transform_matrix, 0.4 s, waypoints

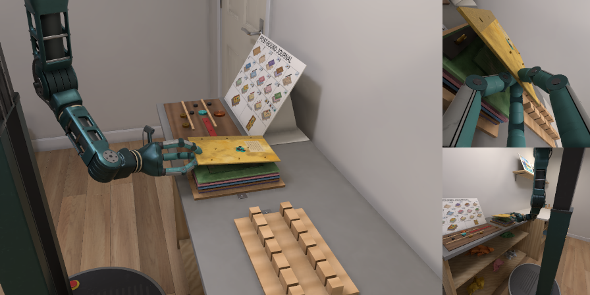R 370 -54 95, 100 -5 -2, -3 -89 45, 0, tips 0 -6 151, 9 5 152, -5 3 150. Base. Camera 212 -948 630, 21 84 -49, 97 -25 0
matrix: 0.034 -0.034 0.999 0.370 0.449 -0.893 -0.046 -0.054 0.893 0.450 -0.016 0.095; gripper: 0.000; thumb: 0.000 -0.006 0.151; index: 0.009 0.005 0.152; middle: -0.005 0.003 0.150
base: 0.000 0.000 0.000

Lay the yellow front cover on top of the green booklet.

matrix: 0.012 -0.045 0.999 0.369 0.454 -0.890 -0.046 -0.057 0.891 0.454 0.010 0.085; gripper: 0.038; thumb: 0.000 0.020 0.131; index: -0.027 -0.016 0.118; middle: 0.026 -0.015 0.120
